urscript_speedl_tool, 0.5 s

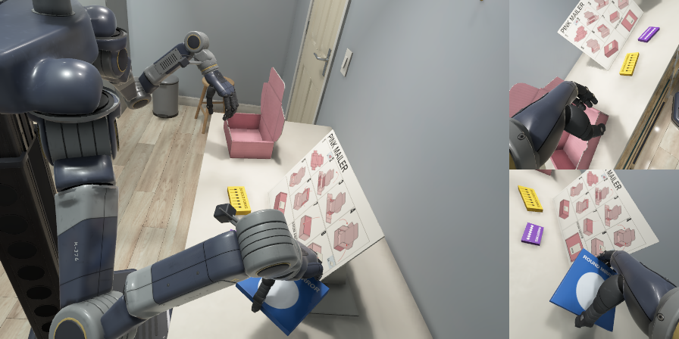R 124 503 365, 0 100 0, 68 0 73, 96, tips 16 -21 118, 22 114 120, 4 113 121, -12 113 119, -27 102 103. L -55 477 1007, 0 100 0, -88 0 48, 44, tips 15 -17 125, 21 -76 126, 4 -76 125, -13 -77 121, -27 -79 110. Base. Camera 660, 8 56 82, 99 -15 0

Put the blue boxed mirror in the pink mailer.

speedl(in_tool([0.200, 0.131, -0.023, 0.00, -0.01, -0.38]), a=5) # right
rq_move(0) # right
set_thumb([0.000, 0.000, 0.000]) # right
set_index([0.000, 0.000, 0.000]) # right
set_middle([0.000, 0.000, 0.000]) # right
set_ring([0.000, 0.000, 0.000]) # right
set_little([0.000, 0.000, 0.000]) # right
speedl(in_tool([-0.001, 0.000, 0.000, 0.00, 0.00, 0.00]), a=5) # left
rq_move(138) # left
set_thumb([0.000, 0.000, 0.000]) # left
set_index([0.000, 0.000, 0.000]) # left
set_middle([0.000, 0.000, 0.000]) # left
set_ring([0.000, 0.000, 0.000]) # left
set_little([0.000, 0.000, 0.000]) # left
set_base([0.000, 0.000, 0.000])
